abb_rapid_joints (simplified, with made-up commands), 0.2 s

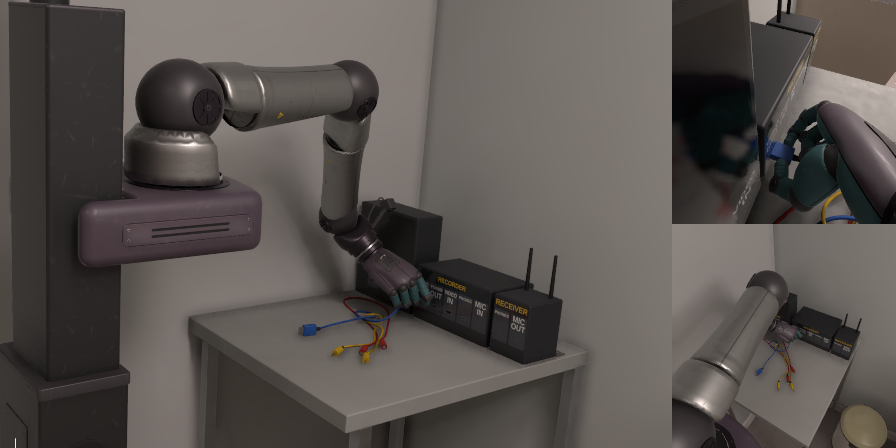R joints -12 88 30 60 84 -70 0, 668 150 31, 50 -1 -86, 3 -100 2, 6, tips 18 33 107, 18 63 108, 6 45 62, -11 43 55, -22 42 50. Torso joints 830. Base. Camera -483 -1042 556, 60 77 -22, 79 -60 7
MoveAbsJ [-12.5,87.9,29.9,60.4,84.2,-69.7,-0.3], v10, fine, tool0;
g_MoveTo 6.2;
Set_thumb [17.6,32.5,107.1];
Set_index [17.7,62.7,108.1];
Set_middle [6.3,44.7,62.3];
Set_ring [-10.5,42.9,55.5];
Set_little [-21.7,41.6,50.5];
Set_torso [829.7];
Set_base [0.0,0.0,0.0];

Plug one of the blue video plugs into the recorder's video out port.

MoveAbsJ [-12.4,87.9,29.8,60.2,84.1,-69.7,-0.3], v20, fine, tool0;
g_MoveTo 0.0;
Set_thumb [21.3,56.6,91.7];
Set_index [23.1,39.9,93.2];
Set_middle [6.3,44.7,62.4];
Set_ring [-9.9,43.2,55.0];
Set_little [-21.4,41.7,50.2];
Set_base [0.1,0.0,0.0];
